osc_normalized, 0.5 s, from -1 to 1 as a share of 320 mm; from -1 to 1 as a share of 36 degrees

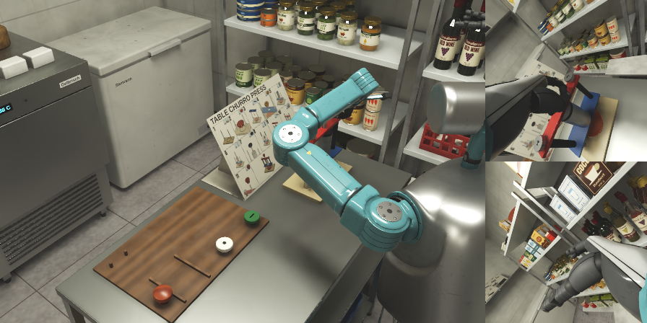R 499 -317 547, 87 50 3, 50 -87 -2, 96, tips 15 -12 123, 21 106 124, 4 106 125. L 556 36 239, 0 0 -100, -100 8 0, 0, tips 33 -78 95, 29 -110 121, 6 -41 64. Base. Camera -438 817 991, 74 -33 -59, -41 -91 0

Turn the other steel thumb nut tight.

[0.000, 0.000, 0.000, 0.000, 0.000, 0.000, -1.00, 0.000, 0.000, 0.000, 0.000, 0.000, 0.000, 0.000, 0.000, 0.000, 0.007, -0.008, -0.013, 0.001, 0.004, 0.006, 1.00, 0.000, 0.000, 0.000, 0.000, 0.000, 0.000, 0.000, 0.000, 0.000, 0.000, 0.000, 0.000]
